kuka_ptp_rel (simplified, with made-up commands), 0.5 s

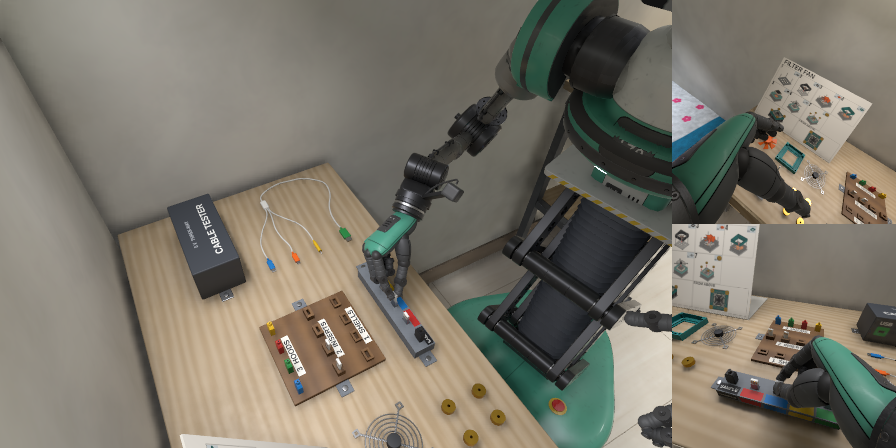R joints -1 25 -7 128 22 -60 48, 478 -147 55, 23 52 -82, 96 -26 11, 0, tips 15 41 125, 17 56 126, 7 44 67, -9 41 59, -21 40 54. L joints 21 33 6 143 37 -90 85, 471 193 283, 45 -66 -60, -81 -59 4, 96, tips 15 12 123, 21 -106 124, 4 -106 125, -13 -107 122, -28 -104 102. Torso joints 241. Base. Camera 847 171 737, -42 -55 -73, -78 63 -2

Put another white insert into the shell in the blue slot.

R: PTP_REL {A1 -0.47, A2 0.19, A3 -0.25, A4 0.28, A5 -0.87, A6 1.07, A7 -0.53}
R: GRIP(0.2)
R: SET_thumb({thumb_x 0.2, thumb_y 2.7, thumb_z -1.5})
R: SET_index({index_x 0.7, index_y -3.2, index_z -1.7})
R: SET_middle({middle_x 0.0, middle_y 1.1, middle_z -3.3})
R: SET_ring({ring_x -0.9, ring_y 1.7, ring_z -2.8})
R: SET_little({little_x -0.6, little_y 2.1, little_z -3.8})
